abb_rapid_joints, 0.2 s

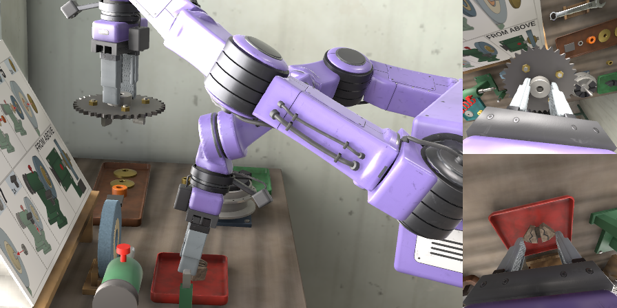R joints 104 -18 76 66 -55 -79 78, 442 233 44, 14 19 -97, -46 88 11, 62. L joints 119 19 81 47 -17 -139 -96, 611 189 282, 0 0 -100, 3 -100 0, 38. Torso joints 608. Camera -103 1227 585, 42 -86 -30, -89 -45 6
T_ROB_R: MoveAbsJ [103.8,-18.1,76.0,66.1,-54.6,-79.1,78.0], vmax, fine, tool0;
T_ROB_R: g_MoveTo 61.8;
T_ROB_L: MoveAbsJ [118.6,19.4,80.8,47.1,-16.9,-139.3,-96.2], vmax, fine, tool0;
T_ROB_L: g_MoveTo 38.5;
Set_torso [608.3];

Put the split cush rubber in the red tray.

T_ROB_R: MoveAbsJ [103.4,-18.0,75.4,66.7,-55.4,-78.1,78.1], vmax, fine, tool0;
T_ROB_R: g_MoveTo 55.4;
T_ROB_L: MoveAbsJ [119.0,19.4,80.8,47.2,-16.4,-139.7,-95.8], vmax, fine, tool0;
T_ROB_L: g_MoveTo 27.9;
